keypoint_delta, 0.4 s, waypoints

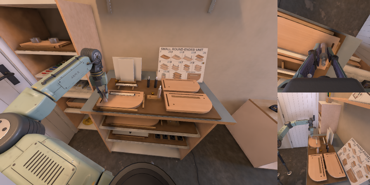R -224 395 447, 0 100 0, -97 0 -24, 20. Base. Head 5 40. Camera 488, 0 64 77, 100 0 0

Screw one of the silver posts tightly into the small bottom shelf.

R500500500520500504480500496
